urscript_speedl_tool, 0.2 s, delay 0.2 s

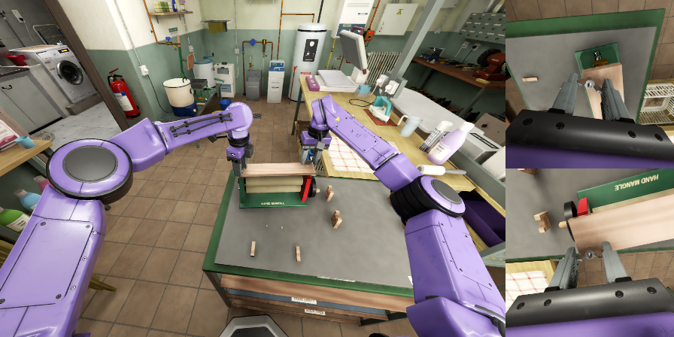R 223 440 507, 0 100 0, -100 0 1, 38. L -45 438 455, 0 100 1, 36 0 93, 38. Base. Camera 1500, 0 69 72, 100 0 0

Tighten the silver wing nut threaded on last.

speedl(in_tool([0.000, -0.002, 0.000, 0.00, 0.00, 0.00]), a=5) # right
rq_move(110) # right
speedl(in_tool([0.000, 0.000, 0.000, 0.00, 0.00, 0.00]), a=5) # left
rq_move(179) # left
set_base([0.000, 0.000, 0.00])
